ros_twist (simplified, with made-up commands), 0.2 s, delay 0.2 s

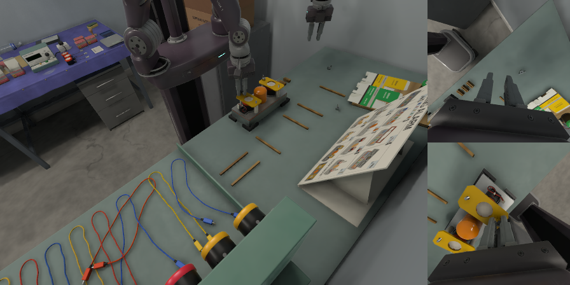R 308 29 113, 0 0 -100, -64 -77 0, 12. L 309 492 150, 0 0 -100, 77 64 0, 27. Base. Camera 807 -448 618, -56 34 -75, 64 76 -13

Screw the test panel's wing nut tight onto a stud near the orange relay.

right_twist: {linear: {x: 0.002, y: 0.001, z: 0.000}, angular: {x: 0.00, y: -0.01, z: -2.04}}
right_gripper: {position: 0.000}
left_twist: {linear: {x: 0.000, y: 0.000, z: 0.000}, angular: {x: 0.00, y: 0.00, z: 0.00}}
left_gripper: {position: 0.027}
cmd_vel: {linear: {x: 0.000, y: 0.000}, angular: {z: 0.00}}
